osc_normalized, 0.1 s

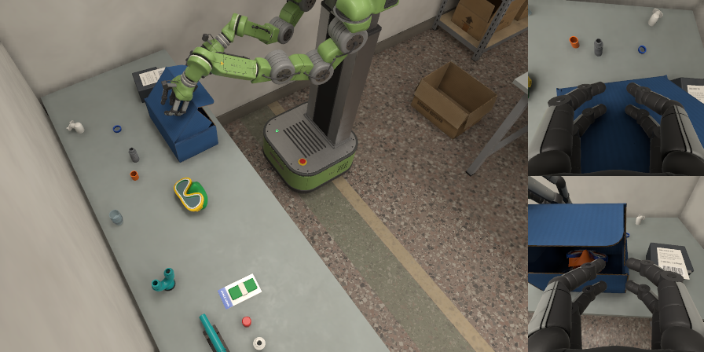R 583 -115 180, 88 5 -47, 6 -100 0, 28, tips 18 -22 147, 18 22 147, -18 22 146, -18 -22 146. L 755 35 202, 51 -25 -83, -17 -97 19, 28, tips 18 22 147, 18 -22 147, -18 -22 147, -18 22 147. Base. Camera 1032 1111 1378, -29 -45 -84, -85 53 1

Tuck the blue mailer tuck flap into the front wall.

[-0.001, -0.001, -0.003, -0.004, 0.004, 0.004, 0.55, 0.000, 0.000, 0.000, 0.000, 0.000, 0.000, 0.000, 0.000, 0.000, 0.000, 0.000, 0.000, 0.000, 0.000, 0.000, 0.000, 0.000, 0.000, 0.56, 0.000, 0.000, 0.000, 0.000, 0.000, 0.000, 0.000, 0.000, 0.000, 0.000, 0.000, 0.000, 0.000, 0.000, 0.000]
